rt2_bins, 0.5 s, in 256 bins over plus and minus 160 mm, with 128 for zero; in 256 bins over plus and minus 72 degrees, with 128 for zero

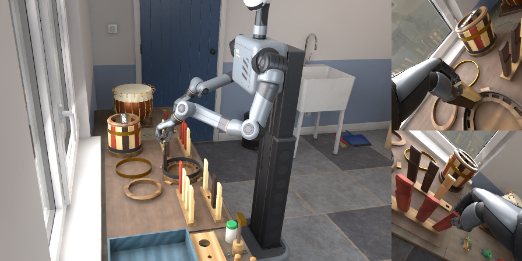R 339 -401 180, -1 1 -100, 100 -2 -1, 5, tips 16 36 123, 25 59 124, 6 57 125, -13 40 63. L 504 -30 199, 2 -3 -100, -90 44 -3, 5, tips 17 -36 123, 24 -58 124, 6 -57 124, -14 -43 56. Base. Camera 794 1618 980, -24 -89 -40, -97 25 3

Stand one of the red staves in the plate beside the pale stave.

0 128 128 128 128 128 128 255 128 128 128 128 128 128 128 128 128 128 129 125 128 128 121 128 128 128 255 128 128 128 128 128 128 128 128 128 128 128 128 128 128 128
